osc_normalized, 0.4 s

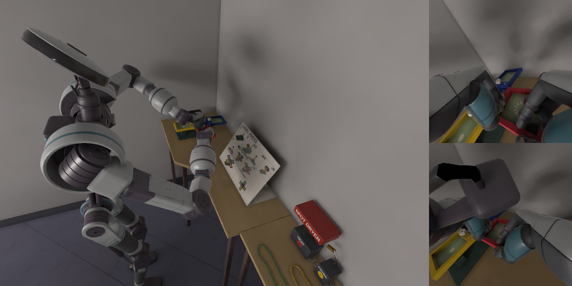R 592 364 94, -25 70 -67, 94 33 0, 1, tips 24 42 153, 26 70 155, 9 56 78. L 622 444 112, 29 17 -94, -67 -67 -33, 0, tips 30 -54 100, 26 -57 153, 8 -54 93. Base. Camera 200 -828 1019, 30 72 -62, 93 -36 3

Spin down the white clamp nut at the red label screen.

[0.000, 0.000, 0.000, 0.000, 0.000, 0.000, 1.00, 0.000, 0.000, 0.000, 0.000, 0.000, 0.000, 0.000, 0.000, 0.000, -0.083, 0.074, 0.001, 0.000, 0.000, 0.000, 1.00, 0.000, 0.000, 0.000, -0.002, -0.012, 0.006, 0.000, 0.000, 0.000, 0.000, 0.000, 0.000]
